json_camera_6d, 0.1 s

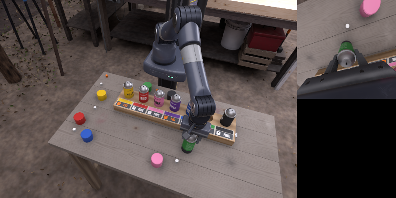R 183 172 811, -2 66 75, -93 -28 22, 51. Base. Camera 820, 2 -66 -75
{"arm": {"position": [0.183, 0.172, 0.811], "rotation": [-0.360, 0.698, -0.618, -0.933, -0.284, 0.222], "gripper": 0.051}, "base": [0.000, 0.000, 0.000]}

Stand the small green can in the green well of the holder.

{"arm": {"position": [0.184, 0.169, 0.808], "rotation": [-0.360, 0.699, -0.618, -0.933, -0.284, 0.222], "gripper": 0.042}, "base": [0.000, 0.000, 0.000]}
